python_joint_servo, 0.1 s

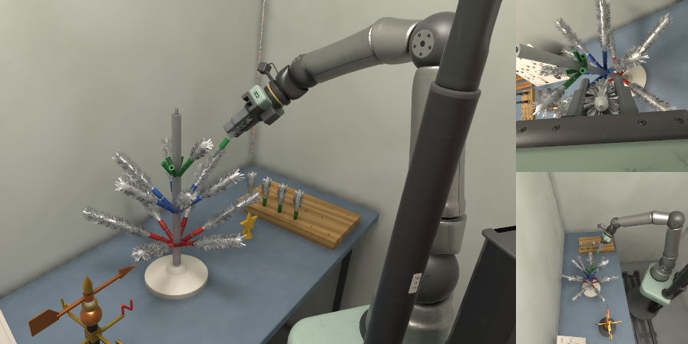R joints 11 10 21 107 49 50 -44, 524 212 391, 23 68 -70, 50 -70 -52, 31. Torso joints 547. Base. Camera -441 520 787, 83 -33 -45, -33 -94 8
arm.servo_j([0.193, 0.174, 0.371, 1.874, 0.858, 0.881, -0.775])
arm.gripper.move(0.031)
torso.move(0.547)
base.move(0.000, 0.000, 0.000)

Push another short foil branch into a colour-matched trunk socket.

arm.servo_j([0.145, 0.155, 0.392, 1.846, 0.838, 0.865, -0.685])
arm.gripper.move(0.027)
